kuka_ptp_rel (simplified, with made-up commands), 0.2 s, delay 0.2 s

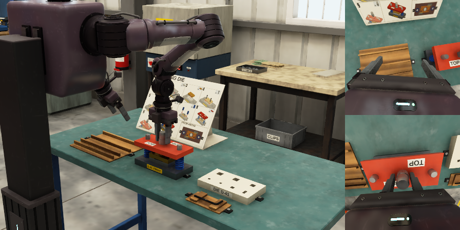R joints 93 28 -124 106 -58 -6 -12, 402 -114 121, 0 0 -100, -3 -100 0, 40. L joints 39 57 -68 128 -54 -54 -65, 412 134 169, 49 -13 -86, -26 -97 0, 110. Torso joints 907. Base. Camera -762 -1142 724, 73 61 -31, 64 -76 0

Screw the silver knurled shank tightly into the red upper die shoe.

R: PTP_REL {A1 0.31, A2 -0.17, A3 -0.46, A4 -0.22, A5 0.51, A6 0.61, A7 -25.34}
L: PTP_REL {A1 -0.07, A2 0.07, A3 -0.03, A4 -0.02, A5 0.24, A6 0.02, A7 -0.21}
